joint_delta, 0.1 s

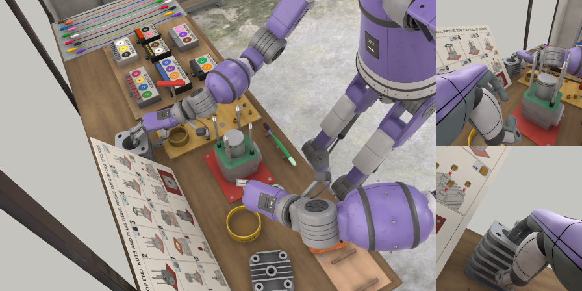R joints 49 12 -28 72 -36 -43 64, 678 -181 52, 52 -14 -84, 81 -23 54, 47, tips 15 16 124, 24 77 125, 6 78 125, -10 40 66. L joints 70 60 -62 90 125 -50 -26, 477 170 155, -29 -56 -78, -78 61 -15, 16, tips 17 -25 107, 17 -69 107, 6 -44 74, -10 -41 66. Torso joints 466. Base. Camera 678 537 891, -18 -57 -80, -89 43 -11

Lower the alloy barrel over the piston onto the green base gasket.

R500500500501500500499490t500505500i500495500m500495500r500500500 L500500500500500500500501t500500500i500500500m500500499r499500501 B500500500
